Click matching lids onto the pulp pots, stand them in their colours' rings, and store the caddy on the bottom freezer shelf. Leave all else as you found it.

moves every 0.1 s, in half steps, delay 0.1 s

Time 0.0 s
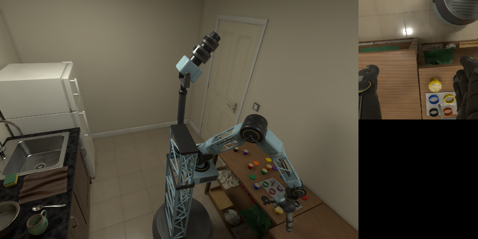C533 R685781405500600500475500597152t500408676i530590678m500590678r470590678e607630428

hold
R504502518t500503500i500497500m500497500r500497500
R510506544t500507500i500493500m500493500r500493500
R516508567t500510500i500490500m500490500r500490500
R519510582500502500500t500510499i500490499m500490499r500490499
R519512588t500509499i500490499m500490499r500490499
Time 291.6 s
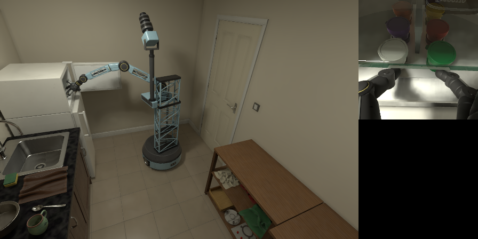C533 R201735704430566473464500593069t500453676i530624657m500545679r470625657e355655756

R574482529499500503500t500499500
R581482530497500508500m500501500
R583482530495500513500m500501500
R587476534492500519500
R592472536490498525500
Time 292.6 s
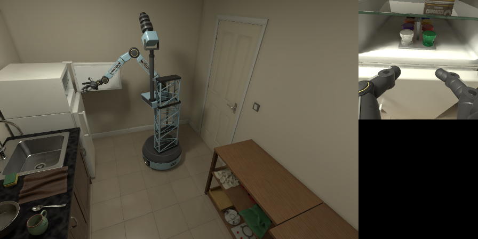C533 R244723720414539468465500594070t500452676i530624657m500545678r470625657e383620776

hold
hold
hold
hold
hold
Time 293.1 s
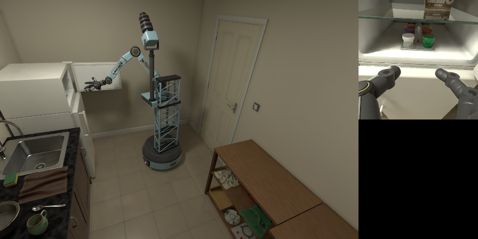C533 R248722722412534466464500593070t500452676i530624657m500545678r470625657e385618779

hold
R501500502
R499500503
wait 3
R511476508503500496500
R517450518503498492500
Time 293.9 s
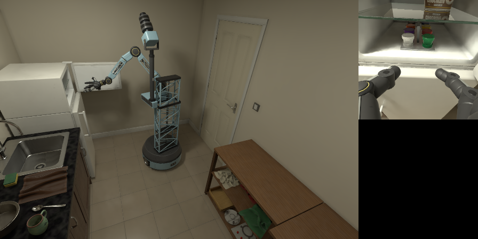C533 R248722722412534466464500593070t500452676i530624657m500545678r470625657e385619779

R525426526504496489500
R527420529506496488500e568456528
R526420527507494488500e567460530
R524430522506496488500e555472536
R517444523505496491500e539484541
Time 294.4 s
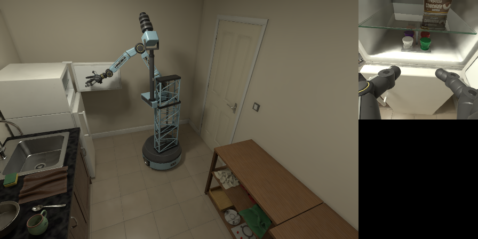C533 R254705728417543465461499592070t500452676i530624657m500545678r470625657e400609785

R515452517505496491500
R514450516503496492500
R517450516503498492500
R517450521503498492500
R517444518505496491500e526496550
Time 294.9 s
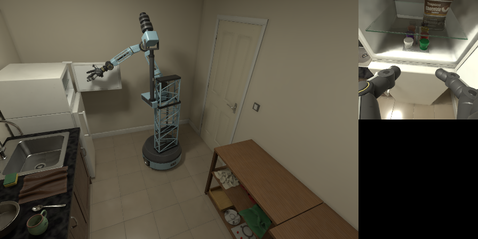C533 R258692733421551465459499591070t500452676i530624657m500545678r470625657e409605796

R519440522505496491500e527496543
R521440521504494489500e530494530
R521436521504494489500e532492516
R525416526505494487500
R531402532507494486500
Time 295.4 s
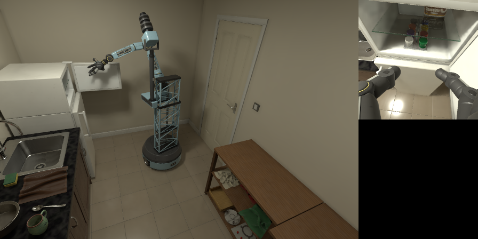C533 R264676738427559465456499590070t500452676i530624657m500545678r470625657e417603804

R527416529505496487500
R518446520504496489500
R506476508
hold
hold
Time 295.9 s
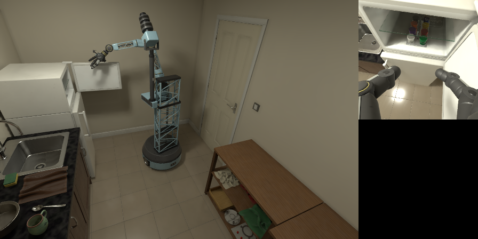C533 R270659744434567465453500588070t500452676i530624657m500545678r470625657e424601805

R500500500
hold
R502494504
R502476519501500497500
R504458542504498494500
R499452582504492494500
